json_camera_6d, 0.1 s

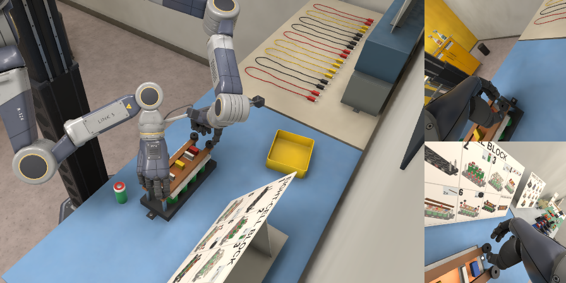R -130 114 906, -5 68 73, 13 73 -67, 31, tips 15 24 124, 24 70 125, 6 70 125, -10 40 66, -22 39 60. L -6 -16 1034, -5 68 73, 48 66 -58, 31, tips 15 -24 124, 24 -70 125, 6 -70 125, -10 -40 66, -22 -39 60. Base. Camera 889, 5 -68 -73
{"right": {"position": [-0.130, 0.114, 0.906], "rotation": [0.990, -0.058, 0.125, 0.128, 0.729, -0.672], "gripper": 0.031, "thumb": [0.015, 0.024, 0.124], "index": [0.024, 0.070, 0.125], "middle": [0.006, 0.070, 0.125], "ring": [-0.010, 0.040, 0.066], "little": [-0.022, 0.039, 0.060]}, "left": {"position": [-0.006, -0.016, 1.034], "rotation": [0.877, -0.319, 0.359, 0.477, 0.659, -0.582], "gripper": 0.031, "thumb": [0.015, -0.024, 0.124], "index": [0.024, -0.070, 0.125], "middle": [0.006, -0.070, 0.125], "ring": [-0.010, -0.040, 0.066], "little": [-0.022, -0.039, 0.060]}, "base": [0.000, 0.000, 0.000]}

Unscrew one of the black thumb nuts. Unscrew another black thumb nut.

{"right": {"position": [-0.129, 0.115, 0.908], "rotation": [0.992, -0.051, 0.119, 0.118, 0.730, -0.673], "gripper": 0.031, "thumb": [0.015, 0.024, 0.125], "index": [0.024, 0.070, 0.125], "middle": [0.006, 0.070, 0.125], "ring": [-0.010, 0.040, 0.066], "little": [-0.021, 0.039, 0.060]}, "left": {"position": [-0.006, -0.014, 1.035], "rotation": [0.881, -0.313, 0.356, 0.471, 0.660, -0.585], "gripper": 0.031, "thumb": [0.015, -0.024, 0.125], "index": [0.024, -0.070, 0.125], "middle": [0.006, -0.070, 0.125], "ring": [-0.010, -0.040, 0.066], "little": [-0.021, -0.039, 0.060]}, "base": [0.000, 0.000, 0.000]}
